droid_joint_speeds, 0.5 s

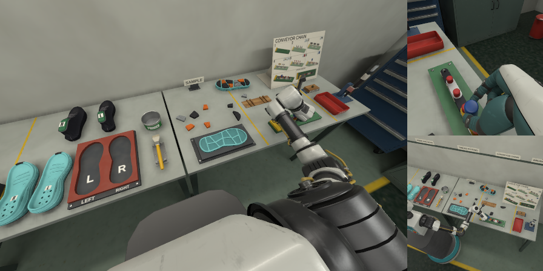R joints 10 50 86 0 -99 141, 381 -678 91, 39 -42 -82, -74 -67 -1, 10, tips 15 27 124, 15 60 125, 7 45 62, -10 42 56, -22 41 51. Torso joints 332. Base. Camera 82 -32 601, 53 -21 -82, -35 -94 1

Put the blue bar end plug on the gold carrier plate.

[0.04, -0.05, -0.07, -0.07, 0.02, -0.03, 1.00, 0.000, 0.000, 0.000, 0.000, 0.000, 0.000, 0.000, 0.000, 0.000, 0.000, 0.000, 0.000, 0.000, 0.000, 0.000, 0.000, 0.000, 0.000, 0.000]
